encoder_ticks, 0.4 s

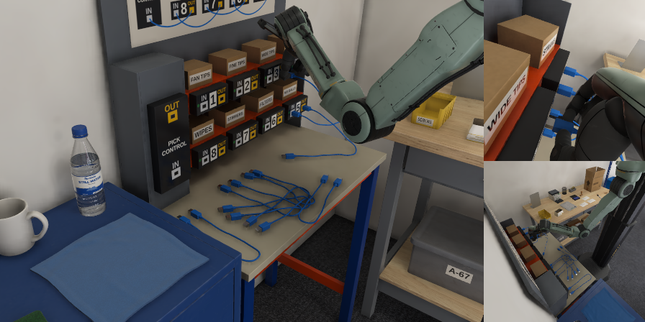R joints 12 30 93 -35 -94 71, 709 -242 253, 33 -5 -94, 3 -100 6, 3, tips 23 40 128, 24 70 131, 8 54 75, -14 52 66. Torso joints 735. Base. Camera -176 830 714, 63 -61 -48, -69 -72 2
2181,2393,3111,1654,984,2854,3,23,40,128,24,70,131,8,54,75,-14,52,66,735,0,0,2048

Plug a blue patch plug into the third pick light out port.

2180,2398,3100,1654,988,2858,0,24,52,123,26,57,124,8,54,76,-14,52,67,735,0,0,2048
